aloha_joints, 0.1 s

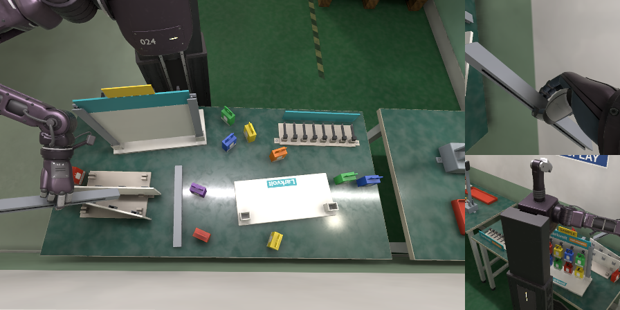R joints 62 80 -101 134 -11 -70 59, 424 -335 287, 36 -59 -72, 92 32 21, 20, tips 12 23 104, 19 55 106, 5 55 105, -8 33 50, -17 32 46. Torso joints 775. Base. Camera 613 57 920, -33 11 -94, 21 98 4
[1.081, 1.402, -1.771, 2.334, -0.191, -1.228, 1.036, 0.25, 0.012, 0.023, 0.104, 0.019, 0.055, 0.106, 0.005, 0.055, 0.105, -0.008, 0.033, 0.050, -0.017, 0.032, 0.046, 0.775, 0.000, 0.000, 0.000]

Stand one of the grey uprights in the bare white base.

[1.073, 1.409, -1.776, 2.347, -0.219, -1.235, 1.030, 0.06, 0.016, 0.052, 0.092, 0.017, 0.037, 0.099, 0.004, 0.040, 0.099, -0.008, 0.034, 0.050, -0.017, 0.032, 0.045, 0.775, 0.000, 0.000, 0.000]
